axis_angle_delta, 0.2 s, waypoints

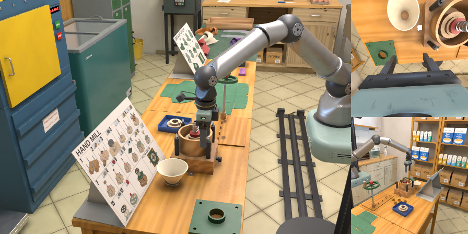R 534 393 207, 0 0 -100, 0 -100 0, 73. Base. Camera 382 1473 851, 20 -87 -46, -98 -22 -2

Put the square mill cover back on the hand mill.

position: -3.1 8.1 -2.3; rotation: 0.67 -0.72 0.18 0.2
base: 0.0 0.0 0.0
